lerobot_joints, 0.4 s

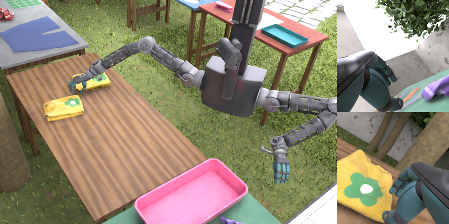R joints 2 120 -71 70 65 17 81, 277 -929 65, 22 -22 -95, 66 -68 31, 39, tips 15 20 124, 21 72 125, 4 75 125, -12 77 122. L joints 3 106 -27 142 -24 -68 121, 502 382 157, 80 19 -56, -55 -14 -83, 36, tips 15 -21 125, 21 -72 125, 4 -72 125, -12 -72 122. Torso joints 172. Base. Camera 1626 243 1335, -72 -28 -63, -41 91 6
{"right_j1.pos": 2.3, "right_j2.pos": 119.6, "right_j3.pos": -71.4, "right_j4.pos": 69.6, "right_j5.pos": 64.7, "right_j6.pos": 17.2, "right_j7.pos": 80.6, "right_grip.pos": 41, "right_thumb_x.pos": 15.3, "right_thumb_y.pos": 19.7, "right_thumb_z.pos": 124.3, "right_index_x.pos": 20.6, "right_index_y.pos": 72.4, "right_index_z.pos": 125.4, "right_middle_x.pos": 4.3, "right_middle_y.pos": 75.0, "right_middle_z.pos": 125.0, "right_ring_x.pos": -12.2, "right_ring_y.pos": 77.0, "right_ring_z.pos": 121.7, "left_j1.pos": 3.3, "left_j2.pos": 106.3, "left_j3.pos": -27.1, "left_j4.pos": 142.4, "left_j5.pos": -23.9, "left_j6.pos": -68.3, "left_j7.pos": 121.1, "left_grip.pos": 37, "left_thumb_x.pos": 15.3, "left_thumb_y.pos": -21.4, "left_thumb_z.pos": 124.6, "left_index_x.pos": 21.0, "left_index_y.pos": -71.8, "left_index_z.pos": 125.5, "left_middle_x.pos": 3.8, "left_middle_y.pos": -72.0, "left_middle_z.pos": 125.1, "left_ring_x.pos": -12.2, "left_ring_y.pos": -72.3, "left_ring_z.pos": 121.9, "t1.pos": 172.4, "forward.pos": 0.0, "left.pos": 0.0, "turn_left.pos": 0.0}

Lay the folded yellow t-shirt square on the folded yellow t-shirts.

{"right_j1.pos": 1.7, "right_j2.pos": 116.5, "right_j3.pos": -71.1, "right_j4.pos": 67.3, "right_j5.pos": 63.5, "right_j6.pos": 18.3, "right_j7.pos": 79.9, "right_grip.pos": 44, "right_thumb_x.pos": 14.8, "right_thumb_y.pos": 18.3, "right_thumb_z.pos": 123.7, "right_index_x.pos": 20.6, "right_index_y.pos": 76.1, "right_index_z.pos": 125.7, "right_middle_x.pos": 4.2, "right_middle_y.pos": 74.8, "right_middle_z.pos": 125.0, "right_ring_x.pos": -12.2, "right_ring_y.pos": 76.7, "right_ring_z.pos": 121.6, "left_j1.pos": 3.3, "left_j2.pos": 106.4, "left_j3.pos": -27.1, "left_j4.pos": 142.4, "left_j5.pos": -23.9, "left_j6.pos": -68.3, "left_j7.pos": 121.2, "left_grip.pos": 37, "left_thumb_x.pos": 15.3, "left_thumb_y.pos": -21.1, "left_thumb_z.pos": 124.8, "left_index_x.pos": 21.0, "left_index_y.pos": -71.8, "left_index_z.pos": 125.5, "left_middle_x.pos": 3.4, "left_middle_y.pos": -72.4, "left_middle_z.pos": 125.5, "left_ring_x.pos": -12.2, "left_ring_y.pos": -71.7, "left_ring_z.pos": 122.0, "t1.pos": 172.4, "forward.pos": 0.0, "left.pos": 0.0, "turn_left.pos": 0.0}
